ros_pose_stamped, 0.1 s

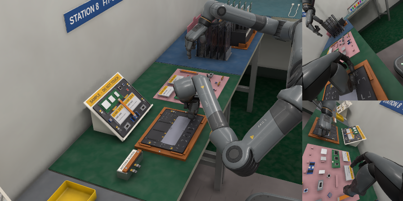R 546 -308 146, 0 0 -100, 68 74 0, 39, tips 17 8 124, 27 84 125, 6 44 75, -13 40 67. L 472 21 15, 0 -1 -100, -6 100 -1, 0, tips 17 -34 108, 25 -57 109, 6 -45 64, -14 -43 56. Base. Camera 184 1219 869, 31 -79 -53, -94 -34 -5
right_pose: {position: {x: 0.5458, y: -0.3079, z: 0.1459}, orientation: {x: 0.362, y: 0.932, z: 0.000, w: 0.002}}
right_gripper: {position: 0.0394}
right_thumb: {thumb_x: 0.0172, thumb_y: 0.0080, thumb_z: 0.1235}
right_index: {index_x: 0.0269, index_y: 0.0839, index_z: 0.1253}
right_middle: {middle_x: 0.0056, middle_y: 0.0440, middle_z: 0.0751}
right_ring: {ring_x: -0.0131, ring_y: 0.0402, ring_z: 0.0672}
left_pose: {position: {x: 0.4717, y: 0.0212, z: 0.0149}, orientation: {x: -0.030, y: 1.000, z: -0.004, w: 0.001}}
left_gripper: {position: 0.0004}
left_thumb: {thumb_x: 0.0172, thumb_y: -0.0338, thumb_z: 0.1082}
left_index: {index_x: 0.0248, index_y: -0.0565, index_z: 0.1094}
left_middle: {middle_x: 0.0056, middle_y: -0.0449, middle_z: 0.0636}
left_ring: {ring_x: -0.0136, ring_y: -0.0431, ring_z: 0.0564}
base: {forward: 0.0000, left: 0.0000, turn_left: 0.000}

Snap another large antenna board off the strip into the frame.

right_thumb: {thumb_x: 0.0170, thumb_y: 0.0076, thumb_z: 0.1231}
right_index: {index_x: 0.0269, index_y: 0.0846, index_z: 0.1253}
right_middle: {middle_x: 0.0056, middle_y: 0.0440, middle_z: 0.0755}
right_ring: {ring_x: -0.0131, ring_y: 0.0403, ring_z: 0.0672}
left_pose: {position: {x: 0.4717, y: 0.0212, z: 0.0150}, orientation: {x: -0.030, y: 1.000, z: -0.004, w: 0.001}}
left_gripper: {position: 0.0048}
left_thumb: {thumb_x: 0.0173, thumb_y: -0.0312, thumb_z: 0.1082}
left_index: {index_x: 0.0258, index_y: -0.0615, index_z: 0.1094}
left_middle: {middle_x: 0.0056, middle_y: -0.0439, middle_z: 0.0666}
left_ring: {ring_x: -0.0136, ring_y: -0.0421, ring_z: 0.0594}
